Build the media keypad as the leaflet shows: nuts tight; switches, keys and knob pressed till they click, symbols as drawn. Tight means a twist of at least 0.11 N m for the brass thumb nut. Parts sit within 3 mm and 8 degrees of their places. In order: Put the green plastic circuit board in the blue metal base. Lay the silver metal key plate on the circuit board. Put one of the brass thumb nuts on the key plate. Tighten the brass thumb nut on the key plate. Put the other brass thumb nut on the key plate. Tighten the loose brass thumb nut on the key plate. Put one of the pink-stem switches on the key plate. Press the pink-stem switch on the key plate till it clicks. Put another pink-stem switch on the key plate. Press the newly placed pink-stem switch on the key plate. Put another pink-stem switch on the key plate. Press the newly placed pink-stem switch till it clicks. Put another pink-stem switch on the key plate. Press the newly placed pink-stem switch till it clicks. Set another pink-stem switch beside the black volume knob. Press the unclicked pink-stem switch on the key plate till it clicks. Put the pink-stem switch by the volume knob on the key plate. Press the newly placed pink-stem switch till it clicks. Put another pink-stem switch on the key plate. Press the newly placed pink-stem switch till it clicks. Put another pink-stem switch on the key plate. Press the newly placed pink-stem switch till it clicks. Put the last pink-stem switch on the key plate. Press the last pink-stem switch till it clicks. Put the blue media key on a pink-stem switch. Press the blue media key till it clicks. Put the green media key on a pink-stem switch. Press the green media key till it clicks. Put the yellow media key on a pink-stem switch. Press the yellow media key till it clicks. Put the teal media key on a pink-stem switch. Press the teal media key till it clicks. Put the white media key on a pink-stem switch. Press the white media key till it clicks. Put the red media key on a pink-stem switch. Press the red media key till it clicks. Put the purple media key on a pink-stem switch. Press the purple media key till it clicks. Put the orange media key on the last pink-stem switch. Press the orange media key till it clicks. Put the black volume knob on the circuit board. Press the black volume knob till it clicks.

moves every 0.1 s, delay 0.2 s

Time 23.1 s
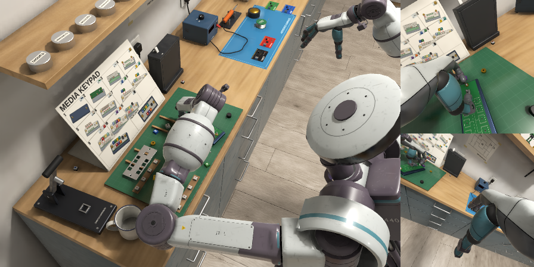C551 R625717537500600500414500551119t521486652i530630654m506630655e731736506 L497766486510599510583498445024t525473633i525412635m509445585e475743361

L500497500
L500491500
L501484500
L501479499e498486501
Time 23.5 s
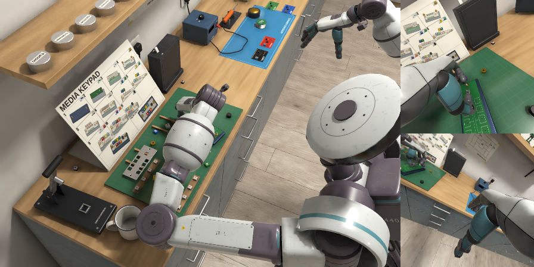C551 R625717537500600500414500551119t521486652i530630654m506630655e731736506 L497765486510599510583498445024t525473633i525411635m509446592e475743361

L502479498
L502483497
L503489498
hold
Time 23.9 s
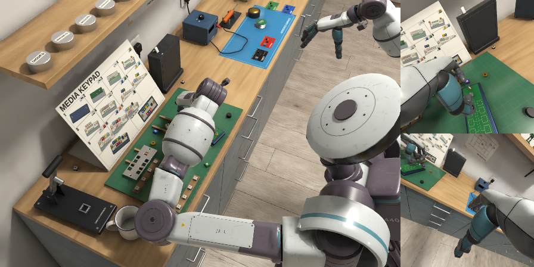C551 R625717537500600500414500551119t521486652i530630654m506630655e731736506 L498757486509599510583498445024t525473633i525411635m509446593e474738362

hold
hold
R500498500e506494495 L500498500
R501494500500500501500e515475484 L500493500e504508504
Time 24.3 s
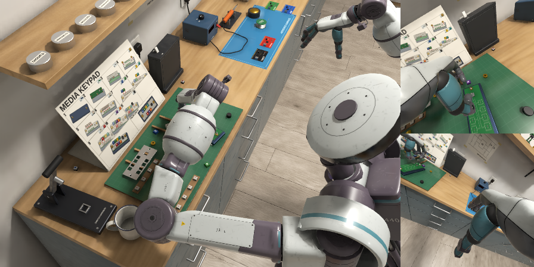C551 R625717537500600500414500551119t521486652i530630654m506630655e731736506 L499755485510599510583498445024t525473633i525411635m509446593e474737362

R501488499e521459477 L500486500e507511507
R501482499e520452477 L501482499e509507507
R501477499e517449480 L500476499e509499507
R501475500e513451483 L500475500500500501500e509496507
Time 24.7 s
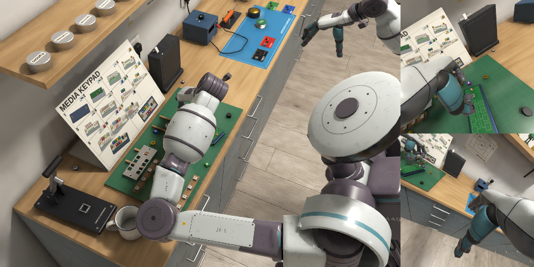C551 R625714537500600500414500551119t521486652i530630654m506630655e736726501 L499751485510599510583497444024t525473633i525411635m509446593e476739364

R500476500e510456486 L500476501e508493506
R500478501e508463489 L500479501e507491505
R500481500e506469491 L500482500e506491503
R500483500e505472492 L500483500e506491503
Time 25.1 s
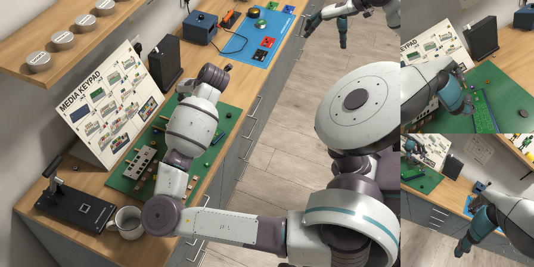C551 R625703536500600500414500552119t521486652i530630654m506630655e742705494 L498740485509599511583498445024t525473633i525411635m509446593e480737367

R500483500e505473493 L500482500e506490503
R500481500e504471494 L500481500e506489503
R500479500e504470494 L500479500e506488503
R500481500e504471494 L500481500e506488503
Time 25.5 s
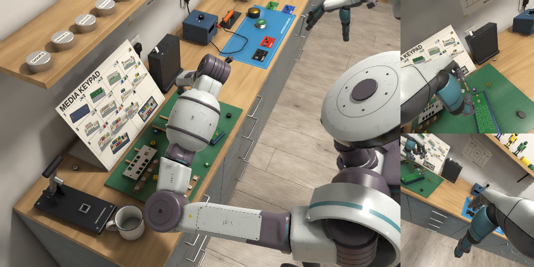C551 R625695537500600500414500552119t521486652i530630654m506630655e744692491 L499732485509599510583498444024t525473633i525411635m509446593e482733368

R500481500e504472494 L500481500e506488503
R500481500e504472494 L500481500e506489503
R500480500e503471495 L500480500e507489504
R500481500e503471495 L500481500e508489503
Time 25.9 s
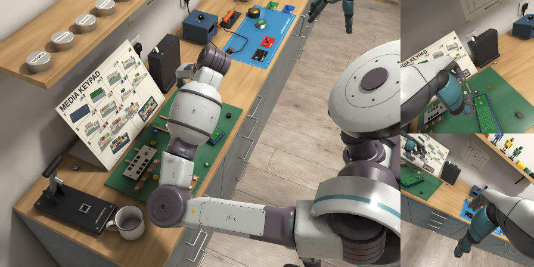C551 R625687536500600500414500552119t521486652i530630654m506630655e745679488 L498724485509599510583498445024t525473633i525411635m509446593e485728369

R499480500e504468494 L501481500e509489504
R499482500e504466493 L500483501e510492504
R500486500e504468493 L500488501e511495503
R500492501e503475493 L500494500e511502504
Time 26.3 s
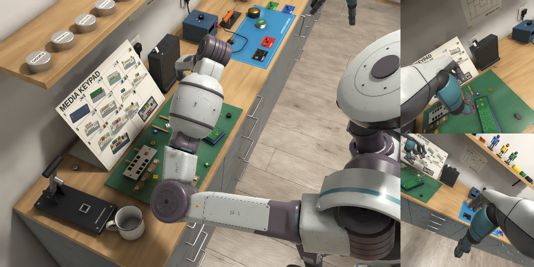C551 R625678537500600500414500552119t521486652i530630654m506630655e747666486 L498715485509599511583498445024t525473633i525411635m509446593e488723371

R499498501500500500500e501485494 L500500500500500499500e508508504
Le503507503
hold
hold
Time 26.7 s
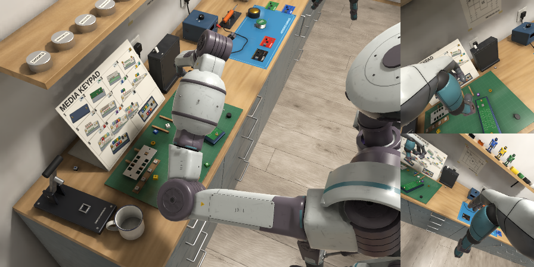C551 R625674537500600500414500552119t521486652i530630654m506630655e748655484 L499712485510599510583497445024t525473633i525411635m509446593e493724373

hold
Le497494498
Le490482491
Le485472485
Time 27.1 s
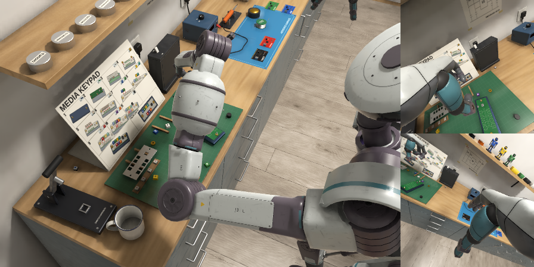C551 R625674537500600500414500552119t521486652i530630654m506630655e748655484 L498712485510599511583497445024t525473633i525411635m509446593e493724373

L499499499500500500500e484467483
L500499499e485466483
Le486465484
Le488464485
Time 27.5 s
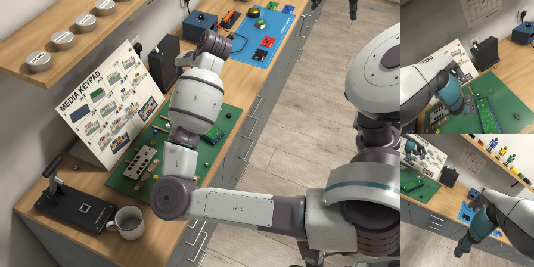C551 R624674537500600500414500552119t521486652i530630654m506630655e748655483 L498712485509599510583498445024t525473633i525411635m509446593e487714368

Le490463486
Le491462486
Le493463488
Le494462488
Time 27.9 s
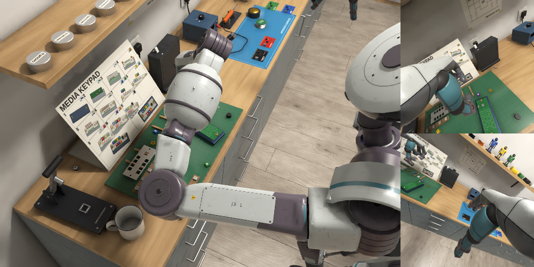C551 R625674537500600500414500552119t521486652i530630654m506630655e748654483 L499712485509599510583498445024t525473633i525411635m509446593e482698361

Le496461490
Le498461491
Le500461493
Le501461492
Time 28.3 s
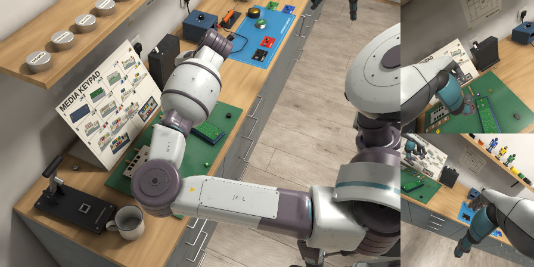C551 R624674537500600500414500551119t521486652i530630654m506630655e748655484 L499712485509599510583498445024t525473633i525411635m509446593e480682357

Le503460494
L499498500e504465496
Le502483497
hold
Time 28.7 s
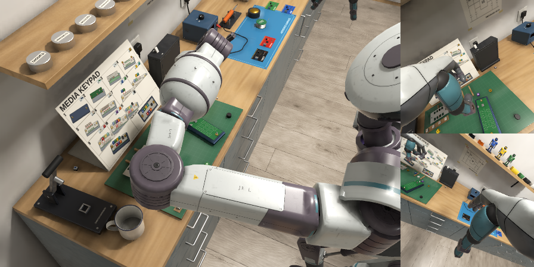C551 R625674537500600500414500552119t521486652i530630654m506630655e748655483 L499712485510599510583498445024t525473633i525411635m509446593e480665354

hold
hold
hold
L497503497500506500500
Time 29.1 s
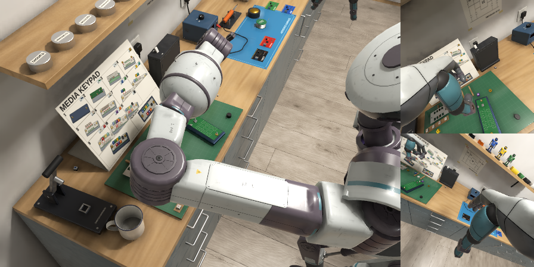C551 R625674537500600500414500551119t521486652i530630654m506630655e748654483 L499712485510599510583497445024t525473633i525411635m509446593e481661353

L493506494500512501500
L488510490499518501500e495511476
L486512487499524500500e495514471
L483515485499529500500e495519468
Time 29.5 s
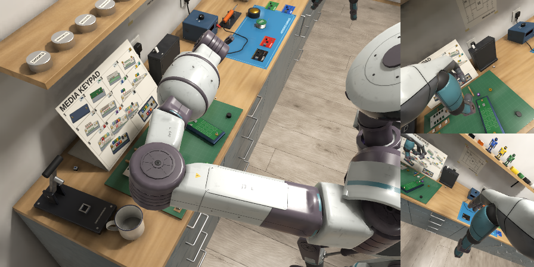C551 R625674537500600500414500551119t521486652i530630654m506630655e748654483 L497713484510599509578498438024t525473633i525411635m509446593e480662350

L481515484500532501500e496521469
L481518484500533501500e497524474
L481516484500533500500e498524481
L481517484500533500500e499524487
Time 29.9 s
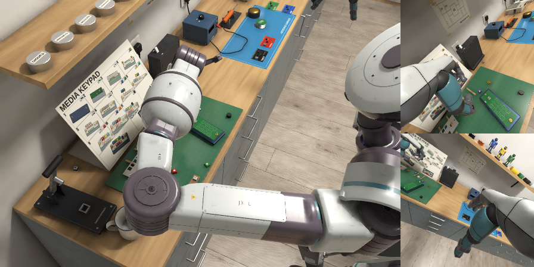C551 R625674537500600500414500551119t521486652i530630654m506630655e748655483 L490719478511599503547497412024t525473633i525411635m509446593e478669338

L481518484500533500500e500526492
R500500500 L481516484500534501500e500526500
L482518483500534501500e500525506
L482519484500534500500e501523510
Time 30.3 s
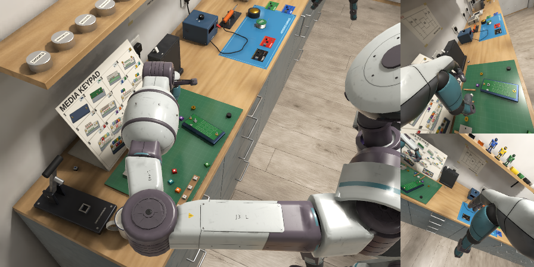C551 R625674537500600500414500552119t521486652i530630654m506630655e748655483 L482726471509600498499498400024t525473633i525411635m509446593e478679332

L482516484500533500500e501518516
L482517484500533500500e502517518
L482517483500534501500e502513521
L482516484500534501500e502508524
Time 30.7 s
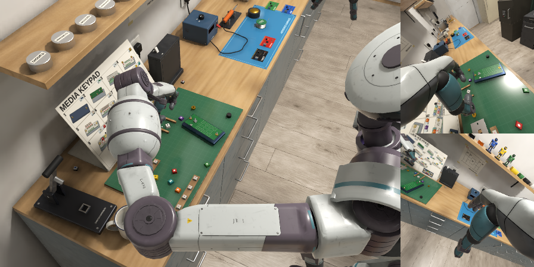C551 R625674537500600500414500552119t521486652i530630654m506630655e748655483 L474734463505600495451498413024t525473633i525411635m509446593e478689336

L483518483500533501500e502507525
L483517483500534500500e503504527
L482516483499534500500e504502529
L482517483499533501500e503500529
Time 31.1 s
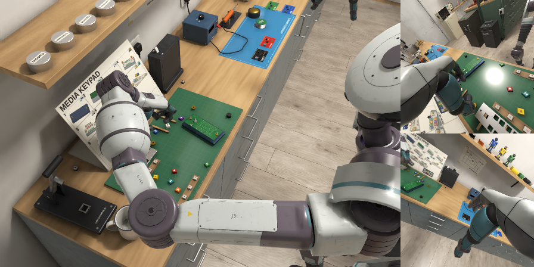C551 R625674537500600500414500552119t521486652i530630654m506630655e748655483 L466741456501600497415499447024t525473633i525411635m509446593e479694344

L482517483500533501500e503499526
L481516483500534501500e503496526
L482517483499534500500e504487522
L484521485499531500500e503482520
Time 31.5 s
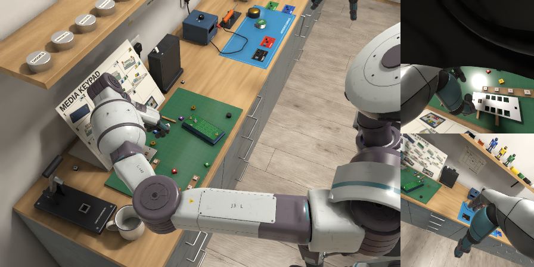C551 R625674537500600500414500552119t521486652i530630654m506630655e748655483 L458749448499600499400499494024t525473633i525411635m509446593e480695354

L485525487499526501500e503483516
L491524492499516501500e502489512
L496518496499507501500e501496507
L499509499
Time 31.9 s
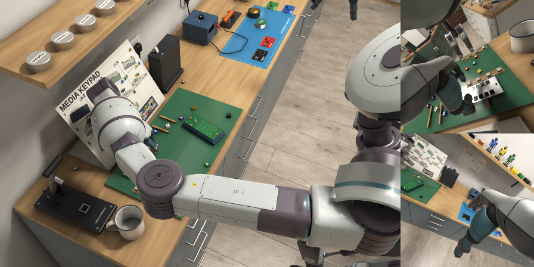C551 R625674537500600500414500552119t521486652i530630654m506630655e748655483 L451758442500600501408499538024t525473633i525411635m509446593e481690362

hold
hold
hold
hold
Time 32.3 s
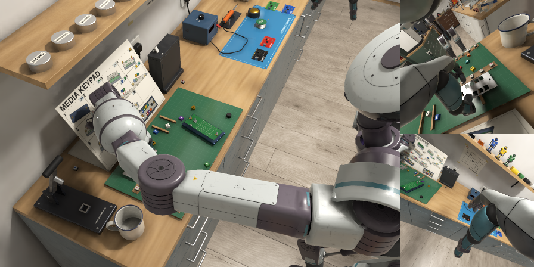C551 R624674537500600500414500551119t521486652i530630654m506630655e748655483 L450763441499600500410499544024t525473633i525411635m509446593e481689364

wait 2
L498505498
L495510495
L495514494500500499500
L495514496
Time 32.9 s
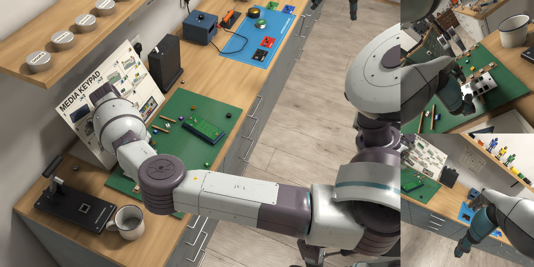C551 R625674537500600500414500552119t521486652i530630654m506630655e748655483 L450764441499600500410499544024t525473633i525411635m509446593e481690364

L497512498
L499509499
hold
hold
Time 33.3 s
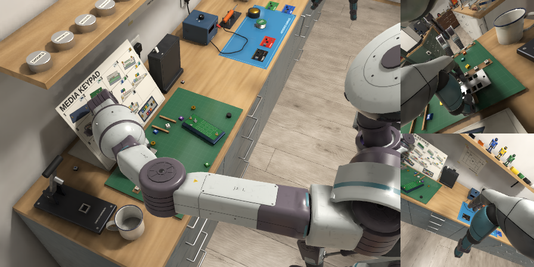C551 R624674537500600500414500552119t521486652i530630654m506630655e748655483 L448769439500600500410500544024t525473633i525411635m509446593e482693364

hold
hold
Lt499500500
Lt499496500i500503500
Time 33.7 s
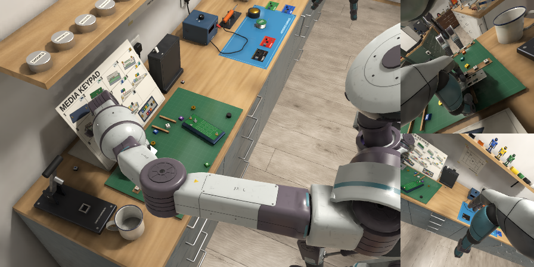C551 R625674537500600500414500552119t521486652i530630654m506630655e748655483 L448770439500600500410500544024t525473633i525411635m509446593e482694364

Lt499495500i500505500
Lt500495500i500501500
Li500499500
hold
